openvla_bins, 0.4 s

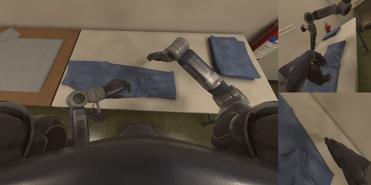R 115 -154 648, 3 51 86, -24 -83 50, 30, tips 56 104 75, 27 144 97, 4 153 102, -18 145 97, -40 123 85. L -79 4 576, 31 18 93, -76 63 13, 36, tips 15 -21 124, 21 -72 125, 4 -72 125, -12 -72 121, -28 -74 109. Base. Head 0 66. Camera 1459, 0 -41 -91

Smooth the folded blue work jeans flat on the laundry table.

146 145 144 160 130 141 79 128 128 128 128 128 128 128 128 128 128 128 128 128 128 127 128 128 128 128 128 128 94 128 128 128 128 128 128 128 128 128 128 128 128 128 128 128 128 128 128 128 128
